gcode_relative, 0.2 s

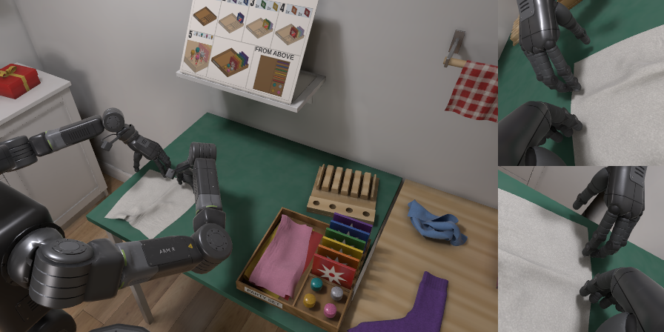R 550 -52 31, -2 -5 -100, 34 94 -6, 90, tips 15 -5 124, 21 100 125, 4 99 125, -13 99 121, -28 99 105. L 550 119 32, -2 5 -100, -34 94 5, 91, tips 15 6 124, 21 -99 126, 4 -100 125, -12 -100 122, -28 -100 105. Base. Camera -122 -721 956, 63 40 -67, 52 -86 -3

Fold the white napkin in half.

T1 G91 G1 X-0.3 Y0.0 Z-2.5 A0.0 B0.0 C0.0 S90.0
T2 G91 G1 X-0.8 Y-0.7 Z-3.3
